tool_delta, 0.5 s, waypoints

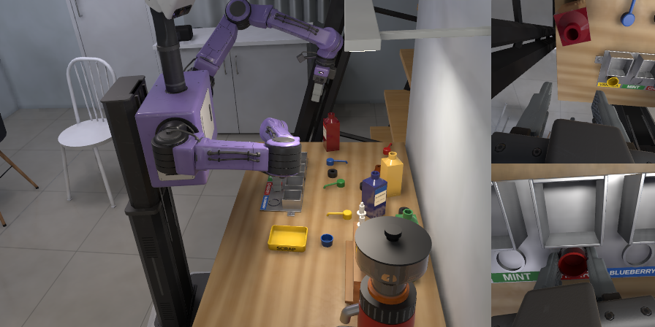R 24 881 1327, -1 100 0, -5 0 -100, 35. L 203 673 1592, -21 98 7, -30 0 -95, 54. Base. Camera 905, -5 51 86, 100 10 0

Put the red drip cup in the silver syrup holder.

R500500502500500500519 L500500500 B500500500
